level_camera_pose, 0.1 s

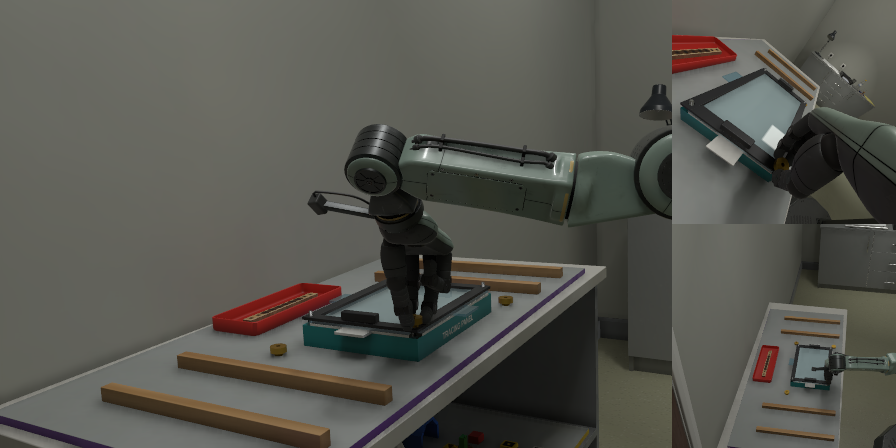R 91 291 1042, -1 100 0, 51 0 86, 15, tips 18 38 148, 31 71 149, 7 72 150, -13 51 67. Base. Camera 370, -1 15 99, 100 6 0
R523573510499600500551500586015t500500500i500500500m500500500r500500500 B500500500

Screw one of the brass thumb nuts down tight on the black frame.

R523573511500600500557500582000t504517495i499493498m501493497r500499501
